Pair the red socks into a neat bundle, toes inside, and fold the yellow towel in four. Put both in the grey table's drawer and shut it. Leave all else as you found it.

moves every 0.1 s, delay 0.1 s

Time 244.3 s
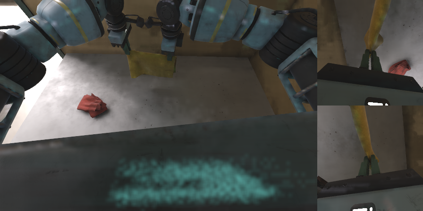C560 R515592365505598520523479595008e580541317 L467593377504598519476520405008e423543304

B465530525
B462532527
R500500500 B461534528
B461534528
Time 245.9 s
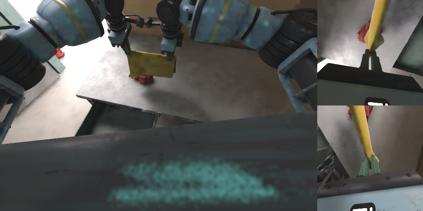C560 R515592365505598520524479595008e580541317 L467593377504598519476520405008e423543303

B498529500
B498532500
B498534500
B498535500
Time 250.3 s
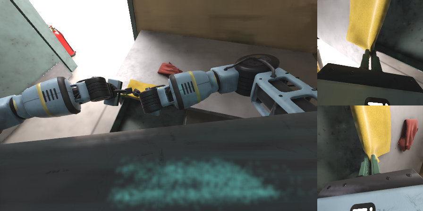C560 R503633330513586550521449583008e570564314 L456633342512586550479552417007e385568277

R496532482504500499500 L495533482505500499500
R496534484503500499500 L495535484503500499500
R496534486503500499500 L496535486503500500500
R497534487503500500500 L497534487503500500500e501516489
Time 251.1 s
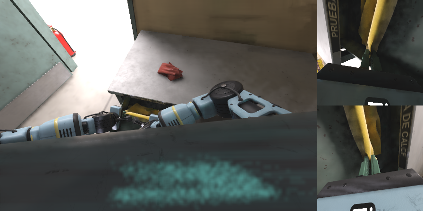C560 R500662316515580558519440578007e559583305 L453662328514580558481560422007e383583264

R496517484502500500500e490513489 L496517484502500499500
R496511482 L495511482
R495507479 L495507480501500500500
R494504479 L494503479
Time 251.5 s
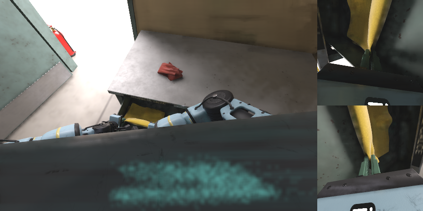C560 R498668310515579559519439577007e555589301 L451668322515579559481561423007e383588258

R495504479500500500504 L494504479500500500504
R496503483 L496503484
R497502488500500500515 L497502488500500500512
R498500494
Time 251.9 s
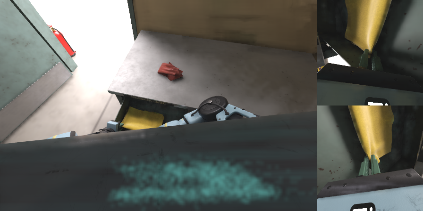C560 R496670301515579559519439577007e552593297 L449670313515579560481562424019e380588253

L499500498
hold
R501500500500500500512 L500499500500500500512
R500498499499500500500 L500498499498500501500
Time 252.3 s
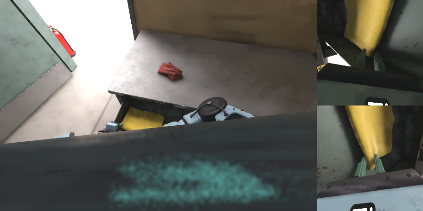C560 R496670300515579560519439577029e551594296 L449670312515579560481562424030e379588252

R500495498496500501500 L500496498496500501500
R499491495490500503500e509491510 L499491495490500502500
R498485492485500504500 L498484493485500503500
R498475494483500504500 L499474494483500504500
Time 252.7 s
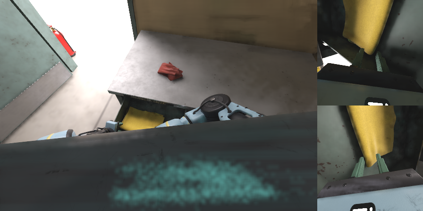C560 R496667299513583554521445581034e553592298 L448668311513583554480555419035e378586254

R499466496483500503500 L500465496483500504500
R500457499485500503500 L501455499484500504500
R501451502486500503500e519475517 L502449501485500503500e498470523
R501449504486500503500e518474516 L502448502486500503500e500469523
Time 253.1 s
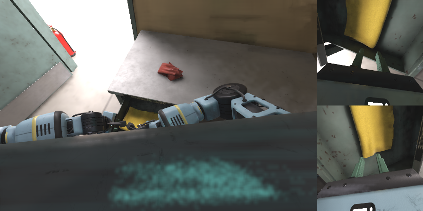C560 R495653297508594532523467591034e561585305 L448653309508594533477534409035e377576262

R502451506486501503504e517476513 L501450502486500503500
R505459512489502504500 L502456500488500503500
R508467521492504504510 L502463498491501502500
R512478533495506504500 L502474496494501501500
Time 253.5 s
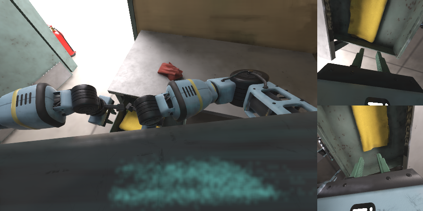C560 R497630301502599513526487596045e569574310 L448630309503599513476513404035e377564270

R515487542498507504509 L502484495497500501500
R517493547500507504500 L502490493
R518496550500508505510 L502491492
R518497551501508505500 L501493492
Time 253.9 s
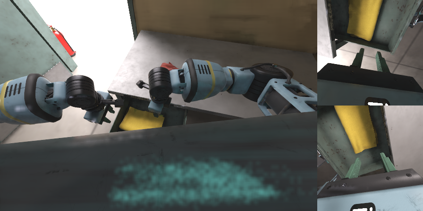C560 R502625317497600510535492593057e580569311 L449624307502600509475509404035e377561272

R519496551501508504509e517490499 L501493493
R519496551501509504500e513490500 L502493493
R518496550501509505510 L502493492
R518497550501508505500 L502493492
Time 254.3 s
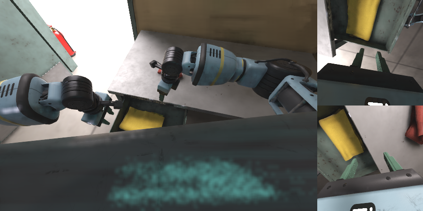C560 R511623342491599511549495587083e588566310 L450620303502600509475509404035e377559272

R518495550502508505509 L502492492
R518496551502508504500 L501493492
R519496551501508504510 L501493492
R518496550501508505500 L502493492
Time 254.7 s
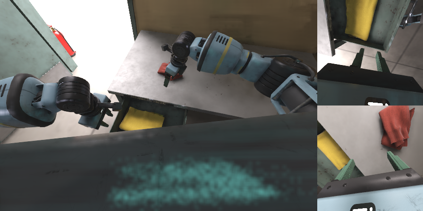C560 R519622364486598514559497581102e589564311 L450617300502600509475509404035e376559271

R517496548501508505504 L502493493
R514497539501507503500 L501494494
R509497528501505502500e488493505 L501496496
R504498515e493494502
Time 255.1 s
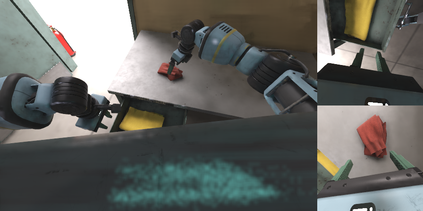C560 R526620383482597517568500574109e583563313 L451614297502600509475509403035e375558271

hold
R500500500501500500500 L500500499
hold
hold
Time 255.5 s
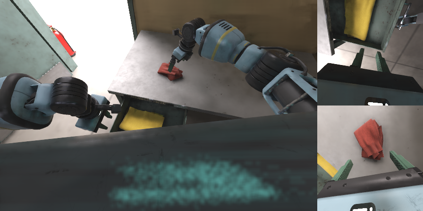C560 R527620385481597517568500573109e582561313 L451614297502600509475509403035e376558271

R498505504502500502500
R496510508505500505500
R493517511507500507500
R492519513508500509500
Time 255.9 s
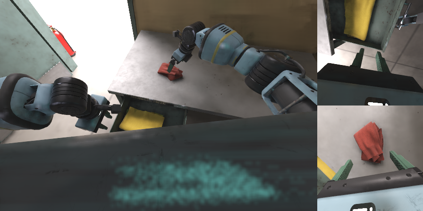C560 R526623388477595522568500573109e582563313 L451614297502600509475509403035e376558271

R492521511507500507500
R494520508504500504500
R494519505502500502500
R495518504
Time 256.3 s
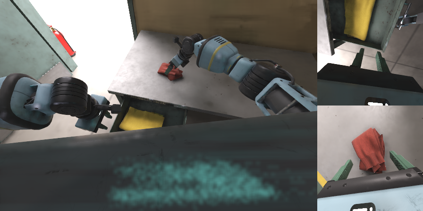C560 R523632392469590530569500573109e580569311 L451614297502600509475509403035e375558271

R496518503
R497516503
R498510502
hold
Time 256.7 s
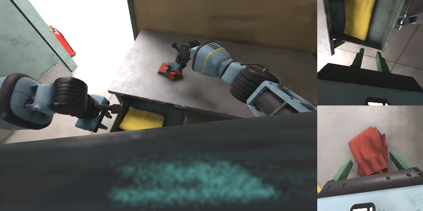C560 R521639393468590530569500573109e574572311 L451614297502600509475509403035e376557271

hold
hold
hold
R500502500
R500503500
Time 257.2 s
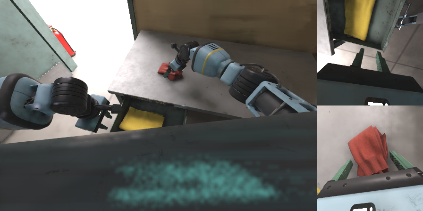C560 R521640393469590530569500573109e573573311 L451614297502600509475509403035e376558271

R500503500
R500503500
R500503500
R500503500
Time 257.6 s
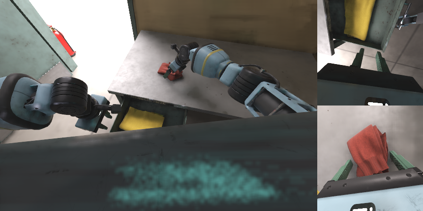C560 R521641393469590530569500573109e573573311 L451614297502600509475509403035e376558271

R500503500
R500503500500500500460
R500502500500500500460
R500501500500500500460
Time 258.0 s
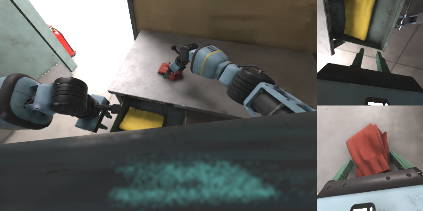C560 R521642393469590530569500573101e572574310 L451614297502600509475509403035e376558271

R500500500500500500460
R500500500500500500490
R500501500500500500490
R500502500500500500490
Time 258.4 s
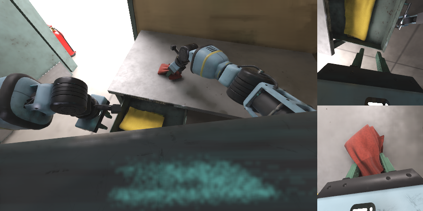C560 R521642393468590530569500573054e572574310 L451614297502600509475509403035e376558271

R500503500500500500490
R500504500500500500490
R500504499500500500490
R500504499499500500490
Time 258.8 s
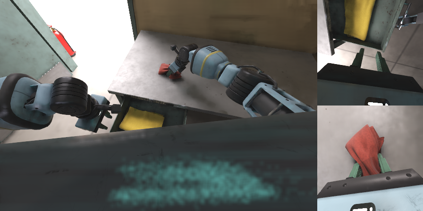C560 R521643394468590531569499573036e572574311 L451614297502600509475509403035e376558272

R500504499499500500490
R500504499499500500490
R500504498499500500490
hold
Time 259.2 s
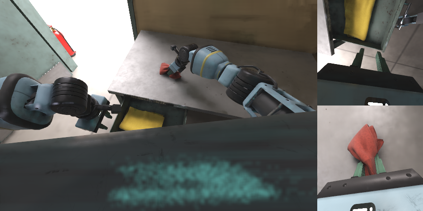C560 R521643394468590531569499573025e572574311 L451614297502600509475509403035e376558272

R500504499499500500492
hold
R500503499
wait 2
R501494498499500500505
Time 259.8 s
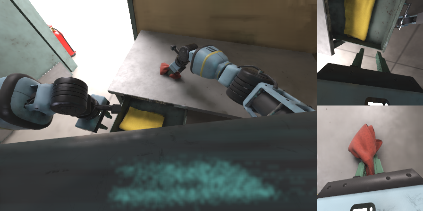C560 R521643394468590531569499573019e572574310 L451614297502600509475509403035e376558272

R502483497
R503469497
R503461494500501500500
R503464487499504500500 L500500500
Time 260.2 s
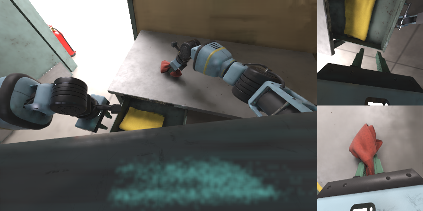C560 R522636392468590530569500573019e577572311 L451614296502600509475509403035e376557271

R501473478499506500500
R498487465498510500500
R496495455498514500500e528502490
R495500450498516500500e524504490
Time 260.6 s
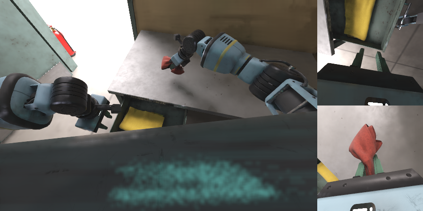C560 R522623383471590532575501566019e589569309 L451614297502600509475509403035e376557271

R495501449498516500500e518506490
R495503447497516499500
R494502447497516499500
R494503447498517499500
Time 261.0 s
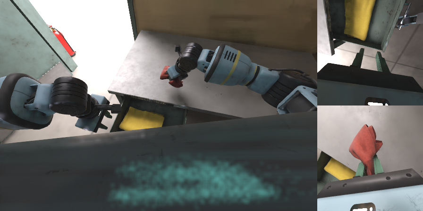C560 R520623363479591535587502549018e598572304 L451614297502600509475509403035e376557271

R494502447498517500500
R494502447498516500500e496512496
R494502446497516499500
R494502446497517499500
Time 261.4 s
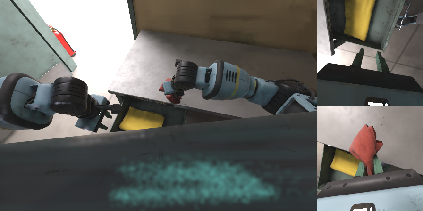C560 R518624340488593536596502526018e598577301 L451614297502600509475509403035e376558272

R494502447498517499500
R494502446498516499500e480518496
R494502446497516499500e478509503
R494504449497516500500e476500509
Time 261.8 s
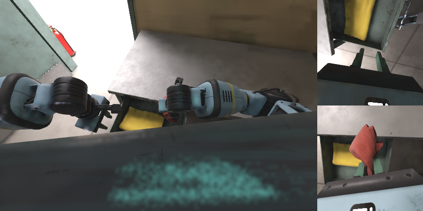C560 R515624314499594534600502500018e592585299 L451614297502600509475509403035e376557271

R495509454498514500500e475496510
R496516463498511499500e479496508
R497525472497508500500e484497506
R497534482497504500500e492501502
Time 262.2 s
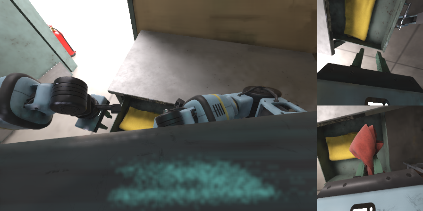C560 R513628294506595530598500479018e582584303 L451614297502600509475509404035e376557272

R498541490497502500500e499508495
R499543493497501501500e503513489
R499544493498500501500e503516488
R499543494498500501500e502516488
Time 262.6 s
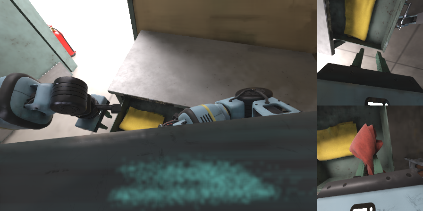C560 R512645288507596526597499475018e580587301 L451614297502600509475509403035e376557271

R499541495498500501500
R499535497
R499528498499500501500
R500524499
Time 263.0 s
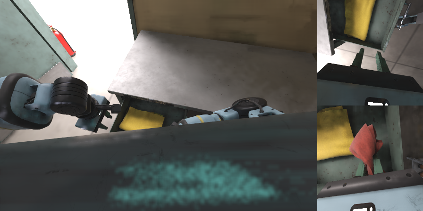C560 R512661286507597523597499475018e580594296 L451614297502600509475509403035e376557271

R500521500500500500510
R500516500
R500510500500500500523
hold
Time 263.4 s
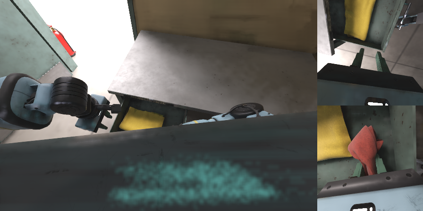C560 R512671286506597523597500475028e580597293 L451614297502600509475509403035e376557271

R500500500500500500526
hold
R500499500500500501527
R500498500
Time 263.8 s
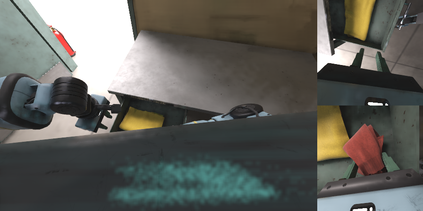C560 R512672286506597523597499475068e580597293 L451614297502600509475509403035e376557271

R500497500500500500518
R500493500499500500500
R499487499498500500500
R499478498497500501500
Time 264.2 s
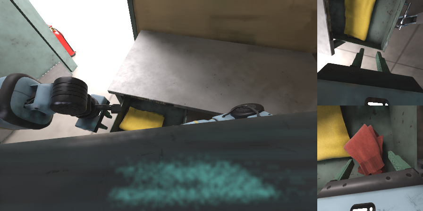C560 R512670286506597522597500475100e580597293 L451614297502600509475509403035e376558271

R499471497496500501500
R499464495494500501500e505488510
R499459494493500501500e503486511
R498453493493500501500e502485512
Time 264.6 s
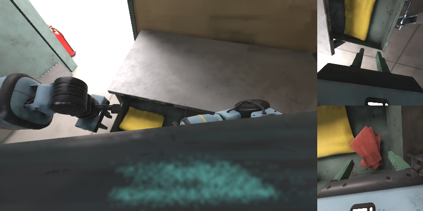C560 R511658284504599516597500475100e583593296 L451614297502600509475509403035e376557271

R498450491493500501500e500485511
R498448491493501502500e498485512
R497449492493501502500e495479516
R498459493494500501500e494475518
